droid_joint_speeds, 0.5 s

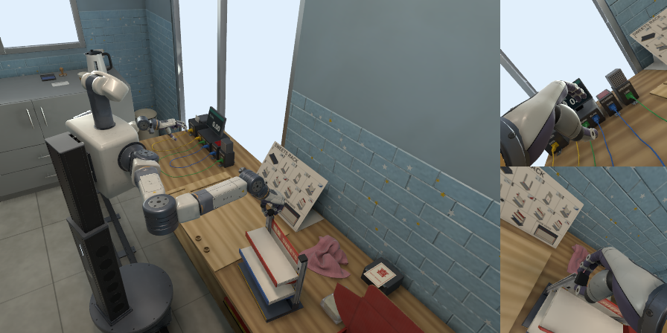R joints 75 119 -74 106 90 -52 12, 347 -640 298, 2 -1 -100, 93 -36 2, 21, tips 15 27 124, 24 63 125, 6 62 125, -10 42 56, -22 41 51. L joints 8 42 -9 112 54 -34 -4, 588 240 192, 53 -31 -79, -73 32 -61, 70, tips 15 -5 125, 24 -89 126, 7 -89 125, -10 -40 66, -22 -39 60. Torso joints 743. Base. Camera -458 -1179 1176, 64 52 -57, 67 -74 6

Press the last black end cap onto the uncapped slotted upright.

[0.00, 0.00, -0.03, 0.00, 0.00, 0.03, -0.01, 0.94, 0.000, 0.019, -0.008, -0.001, -0.011, -0.005, 0.001, -0.009, -0.004, 0.000, 0.000, 0.000, 0.000, 0.000, 0.000, 0.00, 0.00, 0.00, 0.00, 0.00, 0.00, 0.00, 0.28, 0.000, 0.000, 0.000, 0.000, 0.000, 0.000, 0.000, 0.000, 0.000, 0.000, 0.000, 0.000, 0.000, 0.000, 0.000, 0.000, 0.000, 0.000, 0.000]
